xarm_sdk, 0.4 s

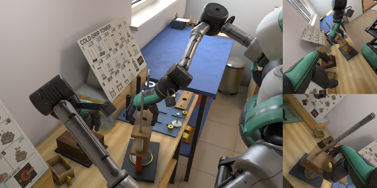R 432 57 992, 1 -6 -100, 97 25 -1, 52, tips 15 13 124, 24 80 125, 6 80 125, -10 42 56, -22 42 51. L 490 298 1100, 0 0 -100, -21 98 0, 66, tips 15 -6 124, 24 -86 125, 6 -87 126, -10 -40 66, -21 -39 60. Base. Camera 186 704 1565, 31 -78 -55, -92 -40 4
right.set_servo_cartesian([432.3, 56.7, 991.9, -179.5, 3.4, 104.6])
right.set_gripper_position(462)
right.move_thumb(14.9, 12.8, 124.2)
right.move_index(23.6, 80.1, 125.3)
right.move_middle(6.1, 79.9, 125.1)
right.move_ring(-10.3, 41.9, 56.1)
right.move_little(-21.8, 41.5, 51.1)
left.set_servo_cartesian([490.1, 298.0, 1099.6, 179.9, -0.1, -167.8])
left.set_gripper_position(580)
left.move_thumb(15.3, -6.1, 124.4)
left.move_index(24.0, -86.5, 125.4)
left.move_middle(6.3, -86.9, 125.7)
left.move_ring(-9.9, -40.1, 65.9)
left.move_little(-21.5, -38.7, 59.7)
base.move(0.0, 0.0, 0.0)

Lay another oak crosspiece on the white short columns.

right.set_servo_cartesian([433.0, 56.2, 986.1, -179.6, 3.4, 104.6])
right.set_gripper_position(333)
right.move_thumb(15.9, 19.3, 123.7)
right.move_index(23.1, 76.5, 125.3)
right.move_middle(6.1, 76.4, 124.6)
right.move_ring(-10.5, 42.2, 56.0)
right.move_little(-21.4, 41.5, 50.9)
left.set_servo_cartesian([489.9, 297.8, 1099.8, 179.9, -0.1, -167.8])
left.move_thumb(15.5, -6.0, 124.4)
left.move_index(24.0, -86.6, 125.5)
left.move_middle(6.3, -87.0, 125.7)
left.move_ring(-9.9, -40.2, 65.8)
left.move_little(-21.2, -38.7, 59.9)
